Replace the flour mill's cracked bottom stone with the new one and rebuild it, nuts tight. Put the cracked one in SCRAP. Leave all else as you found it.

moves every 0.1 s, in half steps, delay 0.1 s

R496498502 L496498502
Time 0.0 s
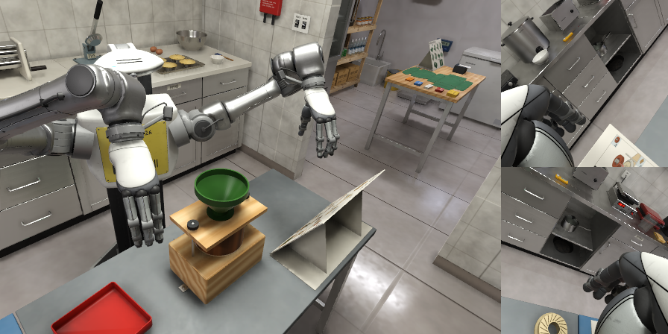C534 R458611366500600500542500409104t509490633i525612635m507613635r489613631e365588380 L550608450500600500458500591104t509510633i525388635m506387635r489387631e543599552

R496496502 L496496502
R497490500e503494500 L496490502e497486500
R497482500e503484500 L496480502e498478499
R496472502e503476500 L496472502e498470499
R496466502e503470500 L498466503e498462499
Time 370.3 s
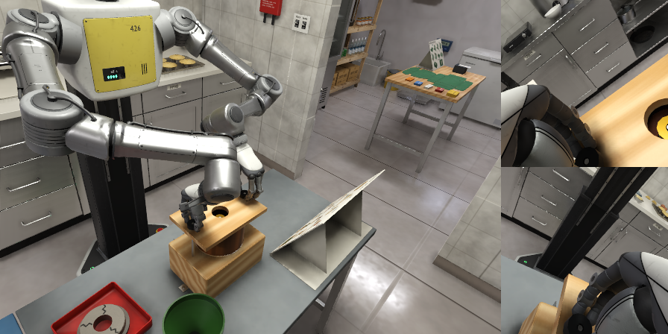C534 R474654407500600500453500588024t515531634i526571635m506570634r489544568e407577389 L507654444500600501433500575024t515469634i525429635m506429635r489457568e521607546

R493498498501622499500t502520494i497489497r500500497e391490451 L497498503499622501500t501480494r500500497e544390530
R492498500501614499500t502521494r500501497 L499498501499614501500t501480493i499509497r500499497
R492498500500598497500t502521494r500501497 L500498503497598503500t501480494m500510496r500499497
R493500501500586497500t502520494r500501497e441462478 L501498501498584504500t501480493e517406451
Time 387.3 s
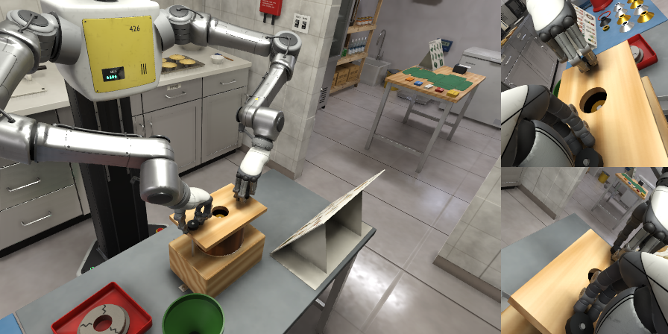C534 R473654406501600500552500586034t514525634i526576635m507576635r489543571e380575378 L507655444500600502530499595035t514475634i525424635m506424636r489457571e533573548

R501496504500470503500 L501498501496468498500
R499498501500492503500
hold
hold
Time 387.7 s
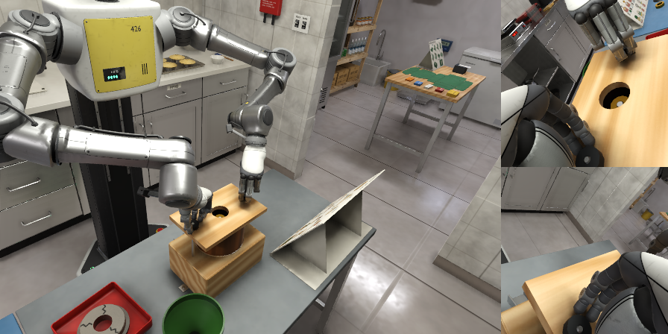C534 R473654407500600500526500597034t514525634i526576635m507576635r489543571e387577380 L508655444499600500502500600035t514475634i525424635m506424636r489457571e531585553

L499498501
Ri500498500m500498500 Lt500498500i500502500m501503500
Rt501503500i500495500m500495500 Lt501495500i500505500m501505500
Li500505500m500506500
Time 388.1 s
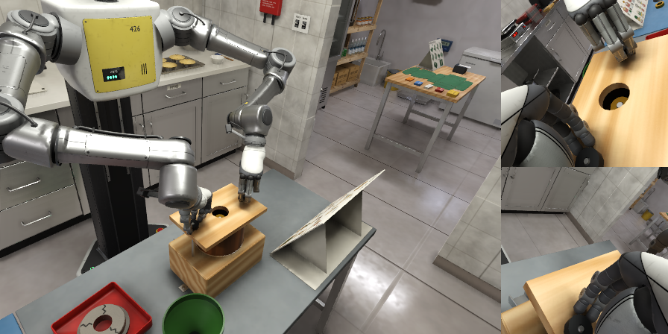C534 R473654407500600500526500597034t514525634i526575635m507575635r489543571e387577380 L507654444500600500502500600034t514474634i525424635m507424636r489457571e531586553

R496498501500502500500t500503501i500495500m500495500 L497498500500502500500t501496500i500505500m500506500
R496498501500504500500t500503501i499500500m500495500 L499498501500504500500t500499500i500500499m500500499
R497498500500506500500t500505499i499497499m500497499 L497498503500506500500t501487497i499507498m500507497r500499498
R497498500500512500500t502519494i499490497m500491496r500500497 L497498503500512500500t502475492i498512497m499512495r500500497
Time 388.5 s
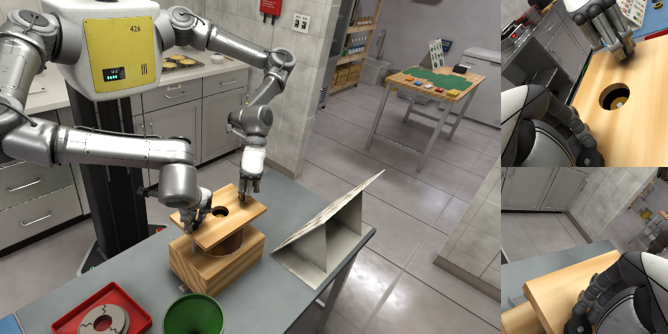C534 R473654407500600500527500596027t515528635i526571636m507571636r489543571e387577380 L507654444500600500504500600027t515471634i526428636m507428636r489457571e531585553

R496500501500530500500t503529489i498485495m499486493 L499498501500530500500t503471490i498516496m499516494r500500497
R496498501500548500500t502522493i499488497m500489495r500500497 L497498500501548499500t503472490r500500497
R496498501499556499500t502525492i498487496m500488495r500500497 L497498500501556499500t503470488i498517494m500516493r500500497
R496498501499558499500t502528490i498486495m500486494r500500497 L499498501500556500500t503467486i498518494m500517493r500500497
